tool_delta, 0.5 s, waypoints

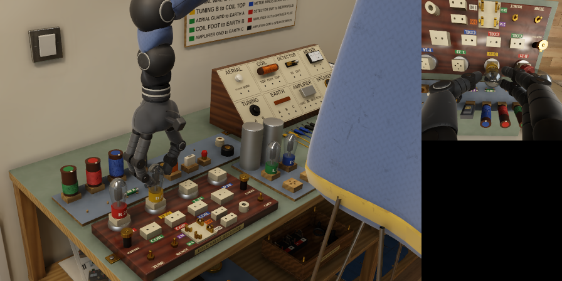R -103 545 932, -1 100 -2, -73 -2 -68, 37, tips 0 -31 176, 15 29 178, -15 28 178. Base. Camera 670, 2 44 90, 100 -4 0

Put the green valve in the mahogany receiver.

R504483439500500500508t500497501i500504500m500505500 B500500500
